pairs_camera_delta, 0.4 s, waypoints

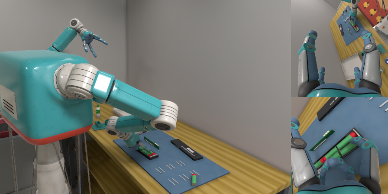R -12 248 1216, 60 55 58, -54 81 -22, 67, tips 0 -98 106, 43 0 123, 0 -17 79, -43 0 123. L -293 -301 1463, 65 69 -31, -71 41 -58, 126, tips 0 73 123, 73 0 123, 0 -73 123, -73 0 123. Camera 619, 1 -96 -27

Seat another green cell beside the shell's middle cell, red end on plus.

R: position x=+1 y=+15 z=+3 rotation rx=-0.3 ry=+0.0 rz=-0.1 grip=-1 thumb thumb_x=+0 thumb_y=+0 thumb_z=-1 index index_x=+0 index_y=+0 index_z=+0 middle middle_x=+0 middle_y=+0 middle_z=+0 ring ring_x=+0 ring_y=+0 ring_z=+0 | L: position x=+0 y=+0 z=+0
